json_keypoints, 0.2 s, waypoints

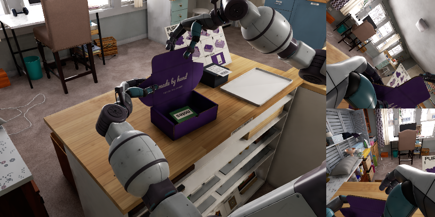R 750 -26 284, 6 62 -79, 99 -12 -3, 80, tips 21 8 153, 30 108 154, 6 108 154. L 769 104 170, -13 -99 -5, -99 12 8, 30, tips 21 -34 153, 30 -84 154, 6 -84 154. Base. Camera 105 647 652, 61 -56 -57, -68 -74 0
{"right": {"points": [743.1, -99.6, 378.9, 700.3, -19.6, 285.9, 799.2, -32.0, 283.1], "thumb": [21.4, 8.1, 153.3], "index": [30.1, 108.1, 154.5], "middle": [5.8, 108.5, 154.1]}, "left": {"points": [784.5, 222.9, 176.2, 744.4, 107.2, 172.2, 793.7, 100.9, 168.4], "thumb": [21.4, -33.8, 152.8], "index": [29.6, -83.8, 154.4], "middle": [5.8, -84.4, 154.2]}, "base": [0.0, 0.0, 0.000]}

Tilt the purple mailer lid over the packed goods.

{"right": {"points": [742.1, -55.8, 378.8, 700.0, 24.4, 285.7, 798.8, 11.7, 283.3], "thumb": [21.4, 8.7, 153.2], "index": [30.1, 108.2, 154.4]}, "left": {"points": [780.7, 204.4, 176.2, 743.9, 88.2, 171.9, 787.4, 82.8, 168.6], "thumb": [21.3, -36.0, 153.0], "index": [29.6, -79.8, 154.4], "middle": [5.8, -80.3, 154.2]}, "base": [-0.3, -0.2, 0.000]}
